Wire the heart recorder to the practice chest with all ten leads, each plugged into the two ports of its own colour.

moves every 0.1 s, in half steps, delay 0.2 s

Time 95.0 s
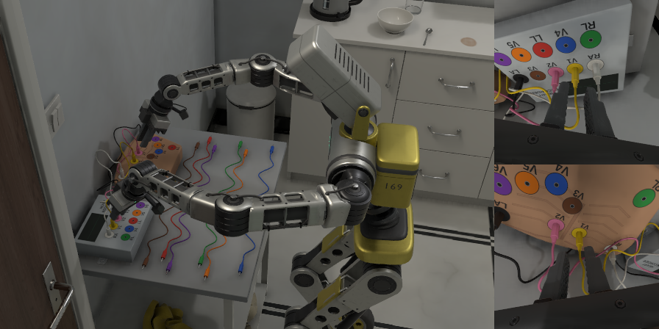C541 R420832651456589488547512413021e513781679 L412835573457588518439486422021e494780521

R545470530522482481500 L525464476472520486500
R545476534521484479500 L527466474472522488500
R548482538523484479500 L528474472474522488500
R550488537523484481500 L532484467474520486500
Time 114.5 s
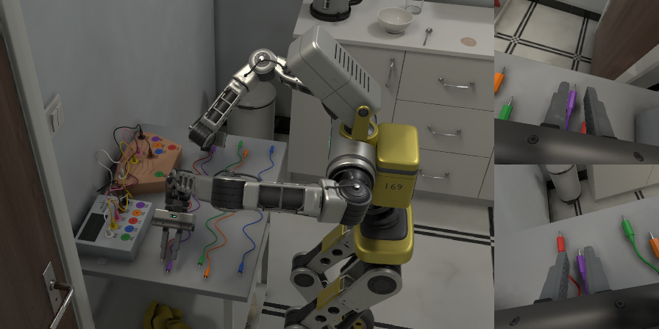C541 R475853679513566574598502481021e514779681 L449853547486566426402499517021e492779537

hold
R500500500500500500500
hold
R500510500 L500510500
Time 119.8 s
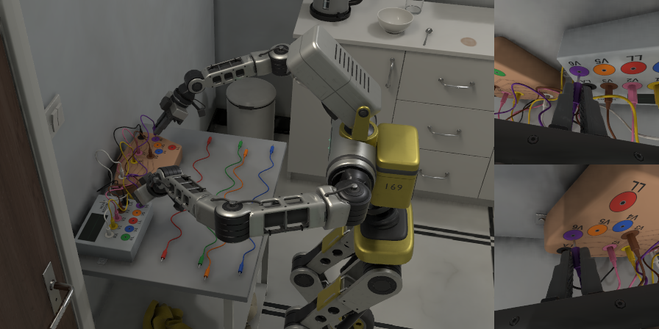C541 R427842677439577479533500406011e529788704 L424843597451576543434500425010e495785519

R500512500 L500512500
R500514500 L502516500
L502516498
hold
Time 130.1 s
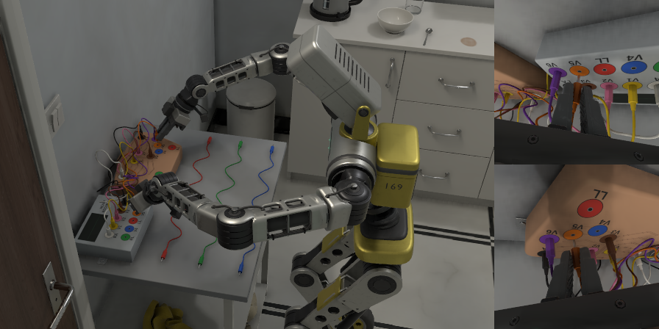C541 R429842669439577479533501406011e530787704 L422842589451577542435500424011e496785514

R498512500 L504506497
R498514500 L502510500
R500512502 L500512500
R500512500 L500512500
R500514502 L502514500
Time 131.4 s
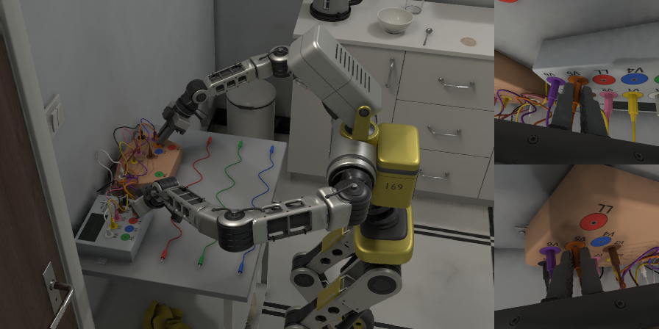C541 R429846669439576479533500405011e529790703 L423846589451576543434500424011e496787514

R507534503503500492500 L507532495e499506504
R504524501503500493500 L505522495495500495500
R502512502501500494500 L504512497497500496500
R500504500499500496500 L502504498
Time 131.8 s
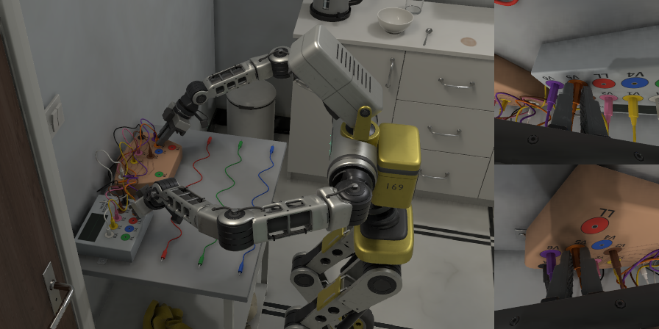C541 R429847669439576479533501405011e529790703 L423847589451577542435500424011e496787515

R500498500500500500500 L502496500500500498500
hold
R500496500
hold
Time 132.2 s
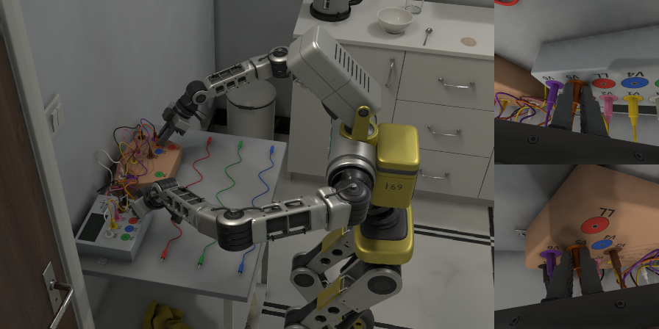C541 R429847669439577479533500406011e529790703 L422847589452577542435500424011e496787514

hold
R500496500500500500510 L502496500500500500510
hold
hold
hold
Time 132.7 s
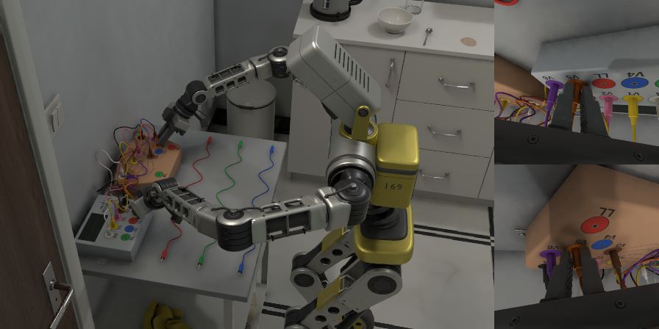C541 R429847669439577479533500406021e529790703 L423847589452577542435500424021e496787514

R502496502504498497500e498488498 L502494498496502499500
R507482503507496493500 L505482495490506497500
R515466504512492488500 L509468491483510494500
R523456507520488483500 L514456486477512491500
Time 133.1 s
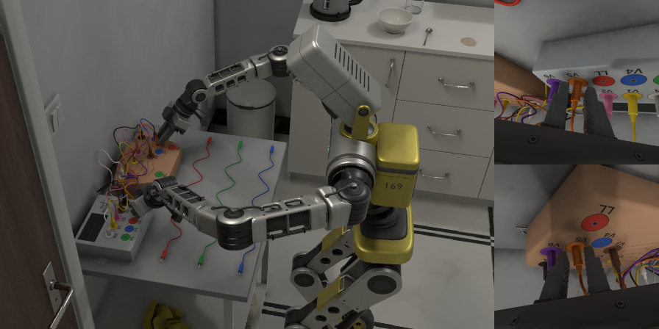C541 R429846669441578480534502406021e529789703 L423845589453578541434499425021e496786514

R531444508523484481500 L522448483472514490500
R542442510525482478500 L529444480468516488500
R548448511525482476500 L535448475468518488500
R555454514527482476500 L538452470468518488500
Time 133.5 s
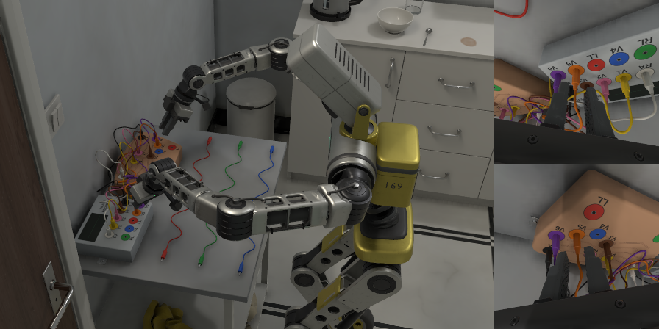C541 R435835671453587487543510411021e528782702 L427836586461587530427491433021e496779516

R559460514527482476500e510458497 L542460466466518489500
R563468515527484478500e512460498 L546464465466518489500e508458511
R567474517527484478500e514466502 L550472465466516487500
R571480518527482476500 L551478462466516489500
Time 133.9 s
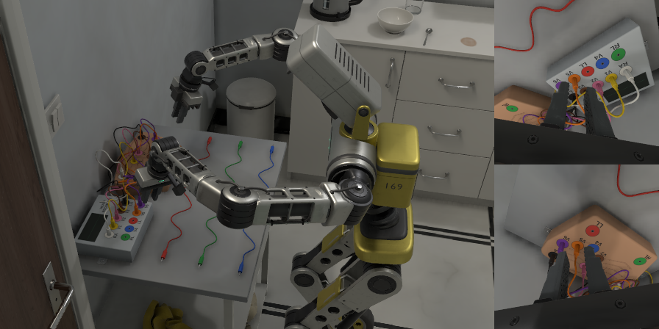C541 R447826674469595500557519420021e530773702 L435826579472595512417482447021e497771517

R571490516527482476500 L555488460466516489500
R571498516527484476500 L555496458468518488500
R571504516527484476500 L555504460468518486500
R571510516525484476500 L553512460466516489500
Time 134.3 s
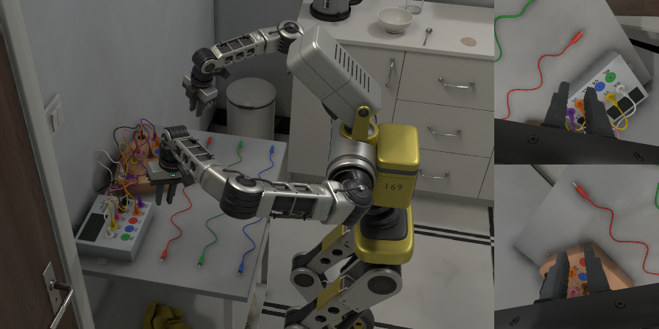C541 R462822677484597517571523433021e533767703 L447822571480598490410478463021e499764518

R571518516525482476500e511490505 L551522462466516489500e503488506
R567524517527482476500 L550530465468518488500e501492508
R563532515527484476500 L546538469468518486500
R559540514527484476500 L542546472466516489500
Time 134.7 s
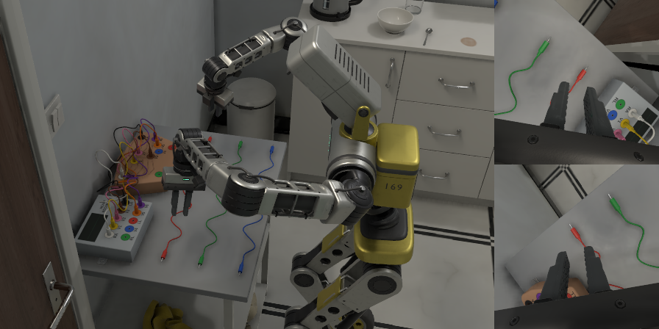C541 R478825681498594535582521448021e536765705 L458825562486594469404479481021e501761517

R554548512527482476500 L535552475466516489500
R548556509527482476500 L531556477468518488500
R540562509525484478500 L524560482468518488500
R529566508525484478500 L518562487468516488500
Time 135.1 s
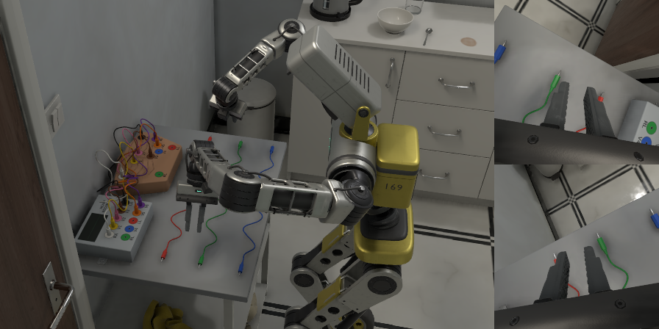C541 R490834684508584553592515463021e535766704 L467835556489585448401485498021e499763521

R521564505525484478500e457526466 L513560490468516488500e482532555
R512558502522486481500e458528463 L507554493472514490500
R506546501516488486500e467526468 L504544497479512493500
R502534502512492488500 L502532500485508496500
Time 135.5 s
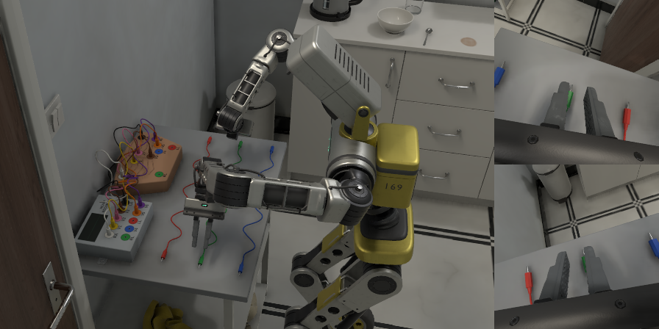C541 R496848685513571570597506476021e527772699 L471848553488571431401495513021e494770531

R500520500507494493500 L500518500492504497500
L500508500
hold
hold
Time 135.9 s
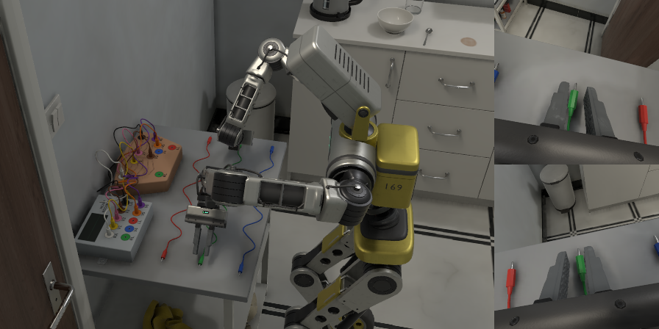C541 R496854686514564576598500482021e522777693 L471854553486564425402500518021e493776538

hold
R500518498500502500500 L498516500500502500500
R500534498500504500500 L498532500
R500536500 L500532500500502500500
R500526500500502500500 L500524502
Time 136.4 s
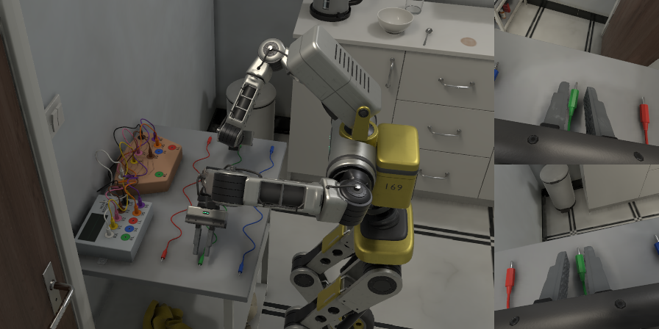C541 R497855685514564575598500482021e521778693 L471855553486564425402500518021e492777539

R500514500 L500512502
hold
R500506500498500500500 L500504500
hold
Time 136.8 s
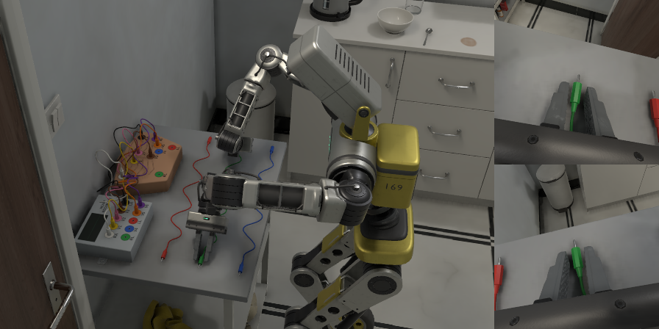C541 R497860685515564576598500480021e520782691 L471860553485564425402500519021e492780540

R500506500498500500479 L500504500500500500479
hold
hold
hold
R498504500496500503500 L498502500502500500500
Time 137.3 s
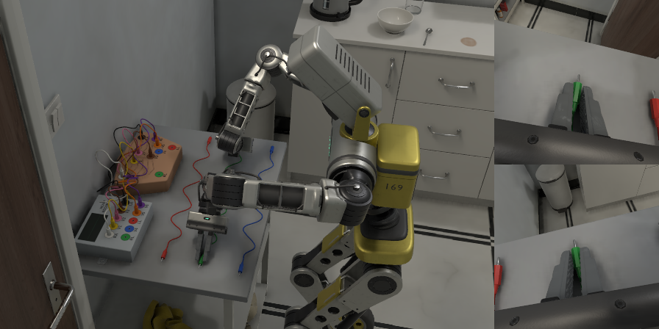C541 R497860685516564576598500480011e520782691 L471860554485564425402500519011e492780540

R496490501493502505500 L498492500508496501500
R496472499489506510500 L498478500515494504500
R495450495484512514500 L498458500521490507500
R493434491478514519500 L496446501525486509500
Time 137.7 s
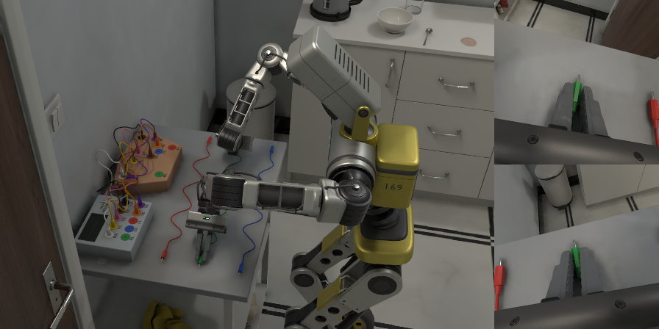C541 R496859685515567573598502479011e521781693 L471859554486567427402499518011e492780539

R484428484477516521500e539454531 L490440501530482510500e518448441
R477428479475518522500e534458524 L486438502532482512500
R468432472475518522500e527468516 L480438505534482511500
R461436465475516522500e520476509 L477440505534482511500
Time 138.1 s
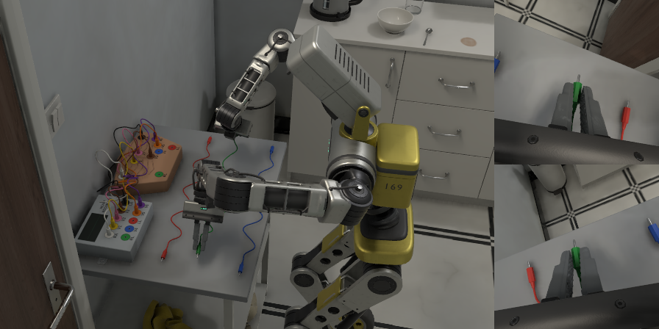C541 R494845682511579560594511467011e528773700 L469847554488579440401489506011e495771528

R456444460475516522500e510480503 L468444504532482510500
R451450456473518524500e504484497 L462446505532482510500
R447458455473518524500 L457450508532482512500
R445466451475516522500 L453456509532482512500
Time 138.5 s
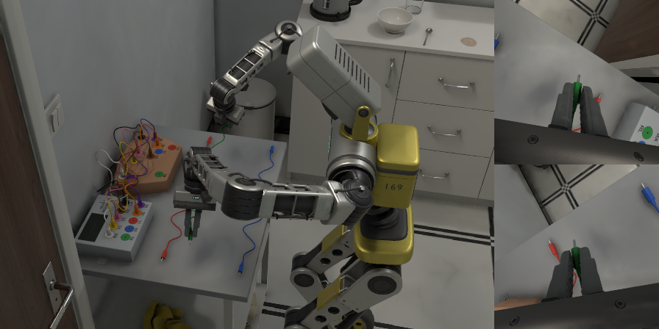C541 R485832675504591542586518452011e532767702 L463835555488591460402482488011e500764516

R442472448475516522500 L447464510534484511500
R440478448473516524500 L443470510534484511500
R438484448473518524500 L441478510532482512500
R438490446475518524500 L437484511532482512500
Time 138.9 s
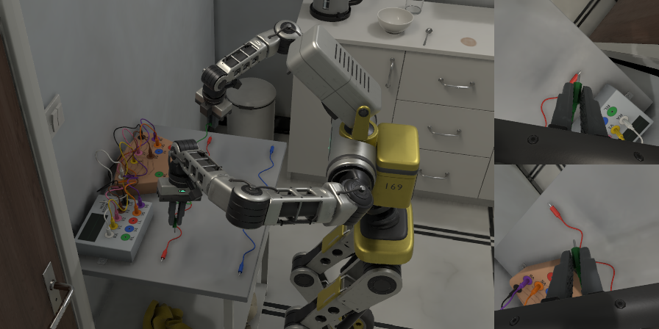C541 R473824664492597524575521438011e531765700 L453826557484597482407479471011e503763509

R436496445475516524500e483504482 L435492511532482512500
R436502445473516524500 L435500511534482513500
R438508448473516524500 L437510513534484513500e497522492
R438516448473518524500 L439520513532484512500
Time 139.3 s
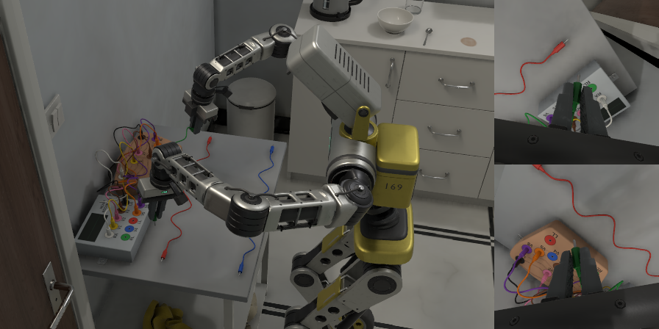C541 R459822652477597507563520425011e527767696 L439823559477597503414480453011e503767507

R438522450475518524500 L441528512532482512500
R441530452475516524500 L447536512534482511500
R445542455473516524500 L455544510534482511500
R450550463473516524500 L463550511532482512500
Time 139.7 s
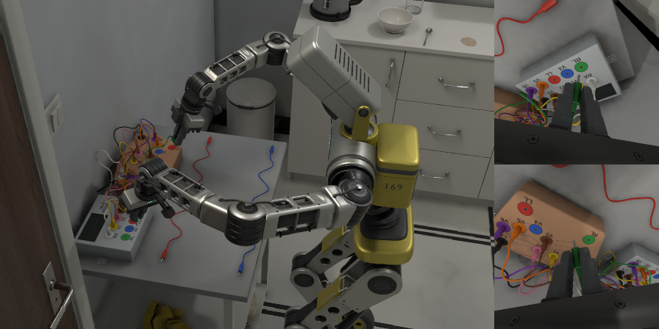C541 R446826641461592493549514414011e522771692 L426827562467592522422487438011e502773506

R462554473477516521500e492536497 L473550512530484512500
R473552484480512517500e496530501 L483544508526488510500
R484542490486508514500e501528506 L491534505519492507500
R492530497491506509500 L495524505513494504500
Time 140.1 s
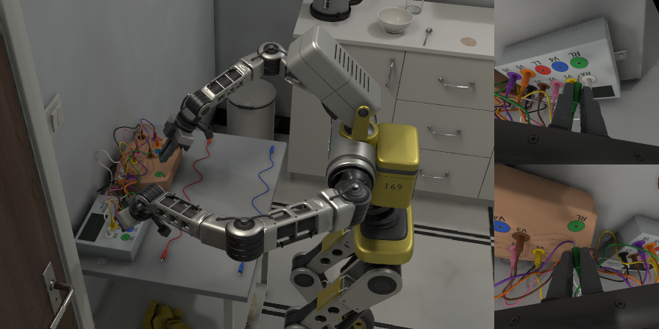C541 R436837633445582482537504407011e519779691 L419838564456581538431496427011e502783503

R496516499495504505500 L499512504
hold
hold
hold
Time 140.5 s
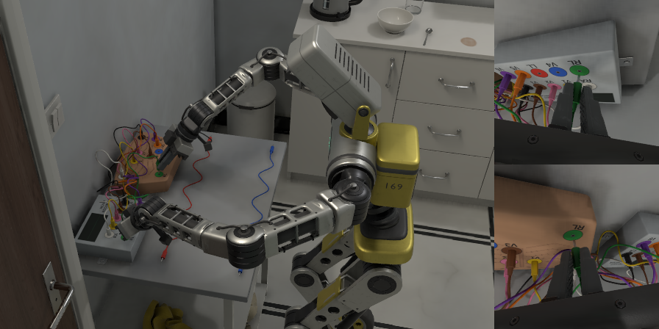C541 R434842632440577479533500406011e519784691 L418842565452577542434500425011e502787501

R502504502 L500504500
R502508502 L500506500
R500510502 L500510500
R500510500 L500512500
R500514500 L502514500
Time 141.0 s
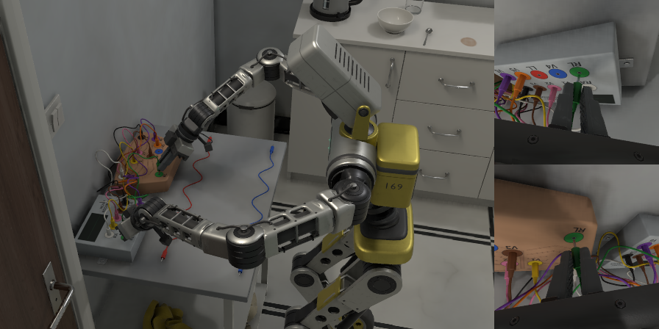C541 R435843633440577479533500406011e520785692 L418843565452577542434500425011e502787501

R502514500 L502512500
R502512502 L502512500
hold
hold
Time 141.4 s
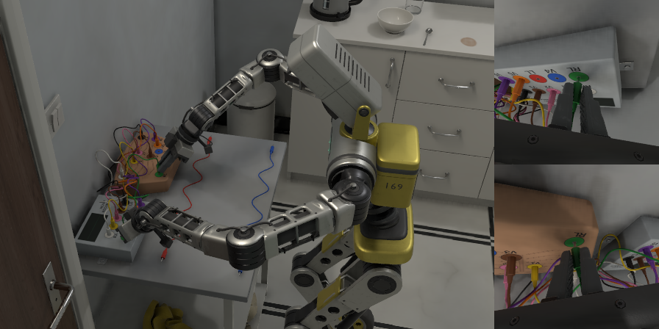C541 R434845633439576479533500406011e519786692 L418845565451576543434500425011e502788501

R502520502501500496500 L502520500497500496500
R504530501503500493500 L502532498497500494500
R504536501503500492500 L504538497495500493500
R507540503503500490500 L506542497
R507540503 L505544495
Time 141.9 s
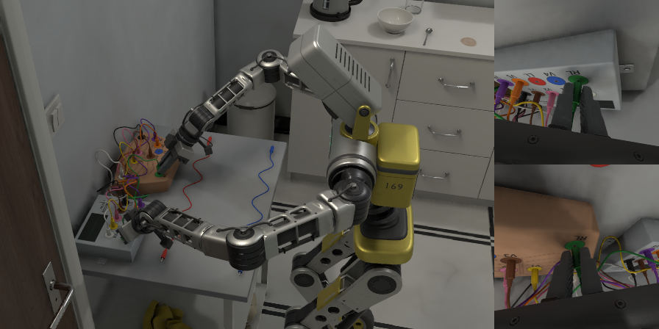C541 R434846633439577479533500406011e519787691 L418846565451576542434500425011e502789502

L505534495495500493500
R506522501503500493500 L504522497495500493500e495496507
R504510501503500495500e498494498 L502512500497500494500e496494503
R502502502501500496500 L502504500499500496500e498494500
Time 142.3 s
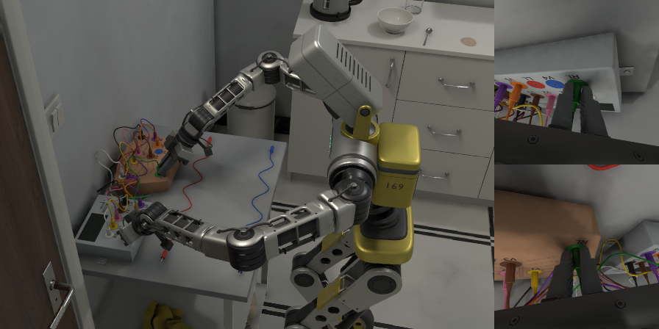C541 R434847633439577479533500406011e519788691 L418847565451576542435500424011e502790502

R502496500500500498500 L500498500500500498500
R500494500 L500496500
L500496500500500500500
hold
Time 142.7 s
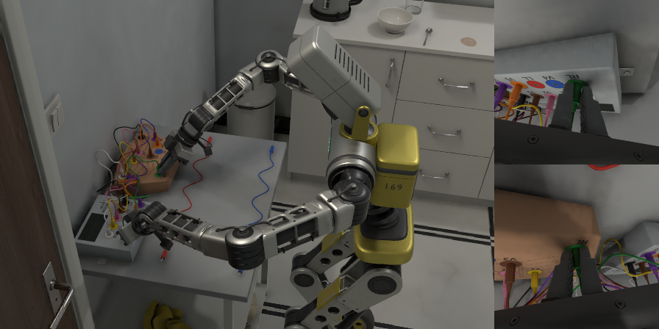C541 R434847633440577479533500406011e519787691 L418847565452577542435500424011e502788502

hold
R502494500500500502510 L500496500500500500510
hold
hold
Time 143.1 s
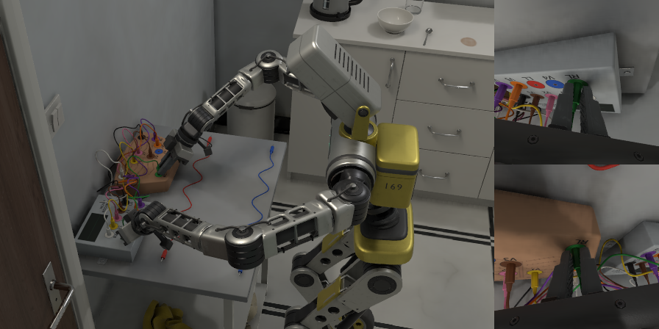C541 R434847633440578479533500406011e519787691 L418847565452577542434500424011e502788502

hold
R502496502504500497500 L502498498496502499500
R507482503507496493500 L506488497492504497500
R513466506512492488500 L507476495483508496500
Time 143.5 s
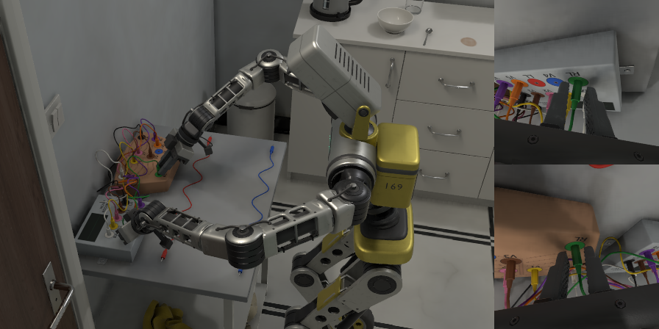C541 R434846633440577479533500406021e519786691 L418846565452577542434500424021e502788502

R520454511520488483500 L511468492477514491500
R525446517523484479500 L513458490470516490500
R530442524525484476500 L517454490468516490500
R533446534525484476500 L518454487466518489500
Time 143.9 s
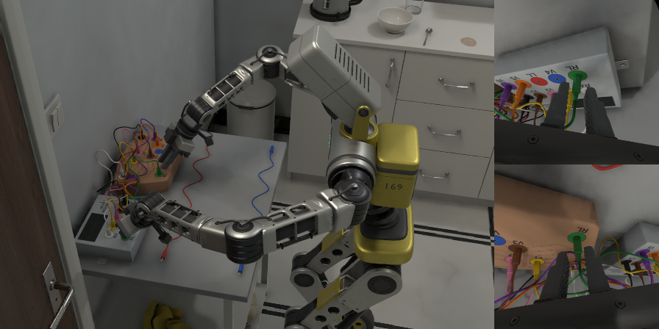C541 R437840634447583484538506408021e519781690 L419842564457583536430495429021e501784504

R534452542525484476500 L518454487466518489500
R535460550527482476500e507462495 L523456491466518489500
R536466555527482476500 L527458490466518489500
R536474557527484476500 L531462490468518488500
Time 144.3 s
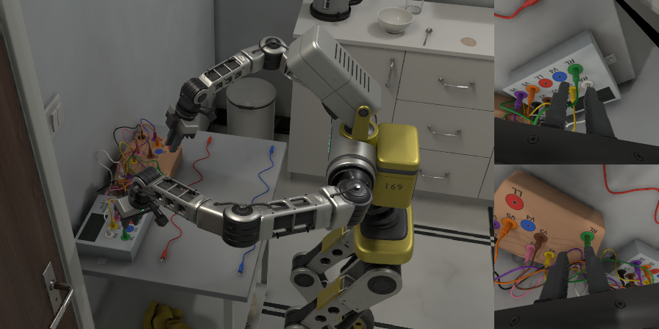C541 R444828641464593495551515416021e520773689 L423832561468593519420485442021e499776509

R537484561527484476500 L535466491468516488500e498462529
R537492563525484478500 L539478492466516489500e500466526
R536496566525484478500 L546494496466518489500e499476522
R536504566527484476500 L544514498466518489500e497488523
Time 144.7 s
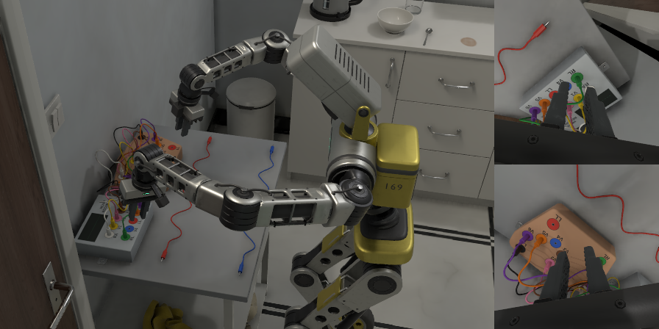C541 R452822653481598510565521427021e522767689 L430823559477597499412479457021e499768515

R533512564527484476500 L536530499466518489500e492498529
R531518564527484476500 L528542500468518488500e489506534
R529526563527482476500 L522546501468516488500
R528534557527482478500 L518548499466516489500
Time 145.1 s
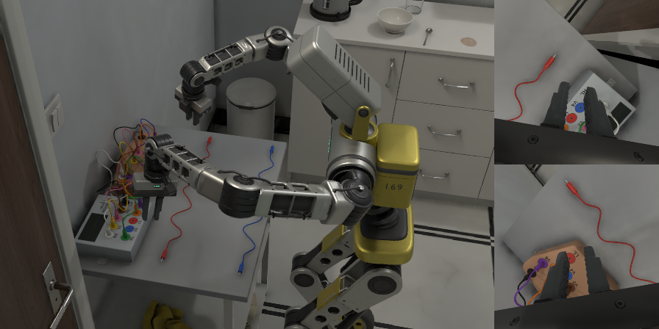C541 R460823668495596527577521440021e523766691 L439825559484596477406478475021e498765520

R528542553525484478500 L514550500466518489500
R523548549525484476500 L510550501468518488500
R520556544527484476500e486518488 L508550499468518488500
R515560536527484478500 L506550499468518488500
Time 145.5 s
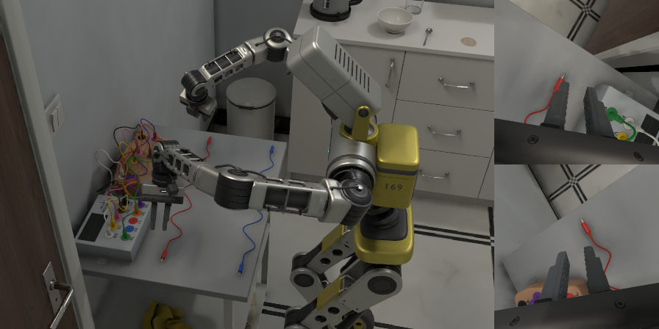C541 R466830680506589546587518455021e523768692 L443835559487589455402482493021e495769530

R512564529525482478500 L504550499468518488500
R509564521523484479500 L504546499468516490500
R506558511522486481500 L502542502473514492500
R503546504518490485500 L500532500479512493500
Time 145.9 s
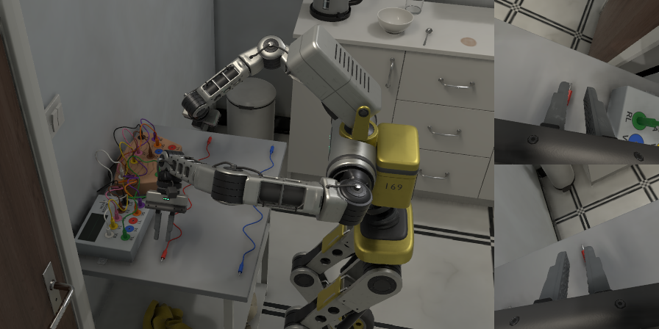C541 R469843689514576563595509469021e519774689 L444846558488577437401492509021e492776541

R500532502513492490500 L500524500485508496500
R500520500507494493500 L500514500490506497500
R500508500
R500502500 L500500500500500500500
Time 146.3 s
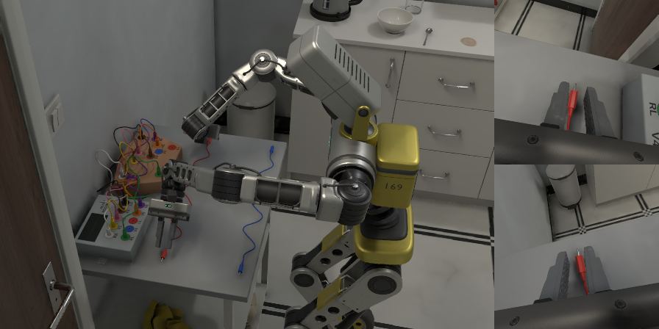C541 R470853690516565574597501478021e515781683 L445854558486566426402499519021e492784549

hold
hold
R498518500 L500518500e501504510
R498534500500498500500 L500534500e501518510
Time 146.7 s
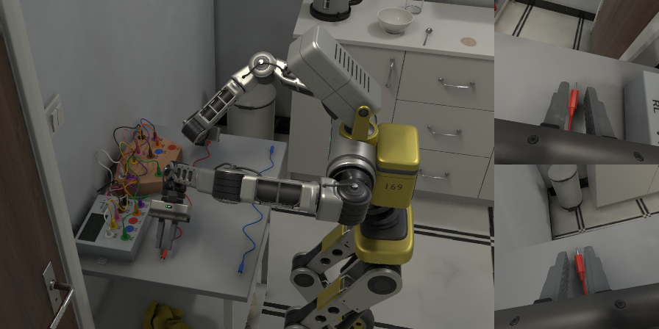C541 R470854690516564575598500479021e514782682 L445854558485564425402500520021e492785550

R498536500500496500500 L500534500500498500500e499528506
R498524500 L500524498e501522504
R500514500 L500512500e500512502
Le500508498
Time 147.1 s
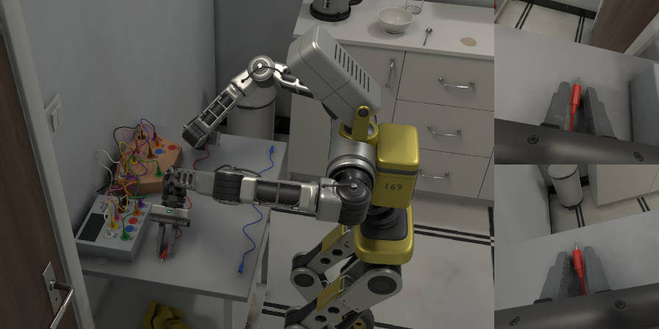C541 R470859690515564575598500480021e514786681 L445859558486564425402500519021e492788551

hold
L500506500
R502506500498500500479 L500506500502500500480
hold
